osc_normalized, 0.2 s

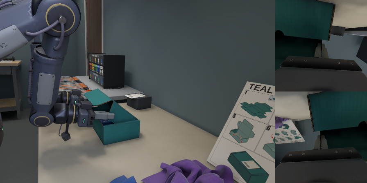R 532 -101 110, 98 -3 -17, 4 100 3, 2. L 535 104 109, 98 1 -17, -2 100 -4, 2. Base. Camera 321 -686 350, 47 85 -23, 88 -47 4

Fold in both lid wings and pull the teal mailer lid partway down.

[-0.002, 0.000, -0.005, -0.004, -0.001, 0.004, 0.60, 0.000, 0.000, 0.000, 0.000, 0.000, 0.000, 1.00, 0.000, 0.000, 0.000]
